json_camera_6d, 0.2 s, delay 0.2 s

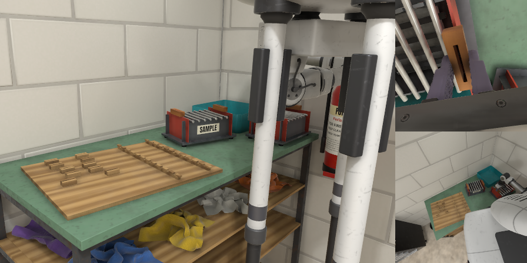R 296 -97 1431, -3 97 26, -67 18 -72, 21. Base. Camera 413, 2 -97 -26
{"arm": {"position": [0.296, -0.097, 1.431], "rotation": [0.745, 0.192, -0.639, -0.666, 0.178, -0.724], "gripper": 0.021}, "base": [0.000, 0.000, 0.000]}

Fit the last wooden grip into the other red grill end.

{"arm": {"position": [0.295, -0.088, 1.433], "rotation": [0.745, 0.192, -0.639, -0.666, 0.178, -0.724], "gripper": 0.000}, "base": [0.000, 0.000, 0.000]}
